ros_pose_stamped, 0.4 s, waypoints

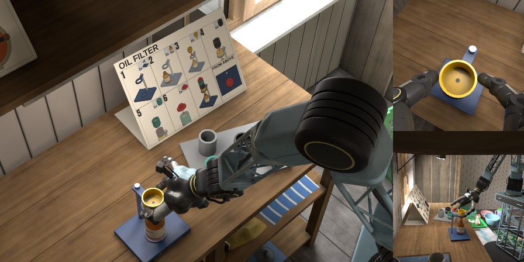R 679 5 190, 67 1 -74, 1 -100 0, 64, tips 0 -45 176, 30 111 167, 0 42 178, -30 113 166. Camera 249 719 1480, 26 -58 -77, -91 -42 1
pose: {position: {x: 0.6788, y: 0.0055, z: 0.1899}, orientation: {x: -0.934, y: -0.004, z: -0.358, w: 0.002}}
gripper: {position: 0.0644}
thumb: {thumb_x: 0.0000, thumb_y: -0.0453, thumb_z: 0.1758}
index: {index_x: 0.0303, index_y: 0.1105, index_z: 0.1671}
middle: {middle_x: 0.0000, middle_y: 0.0424, middle_z: 0.1782}
ring: {ring_x: -0.0303, ring_y: 0.1131, ring_z: 0.1662}

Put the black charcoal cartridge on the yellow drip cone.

pose: {position: {x: 0.6789, y: 0.0056, z: 0.1929}, orientation: {x: -0.934, y: -0.004, z: -0.358, w: 0.002}}
gripper: {position: 0.0656}
thumb: {thumb_x: 0.0000, thumb_y: -0.0462, thumb_z: 0.1758}
index: {index_x: 0.0303, index_y: 0.1235, index_z: 0.1579}
middle: {middle_x: 0.0000, middle_y: 0.0441, middle_z: 0.1782}
ring: {ring_x: -0.0303, ring_y: 0.1244, ring_z: 0.1572}
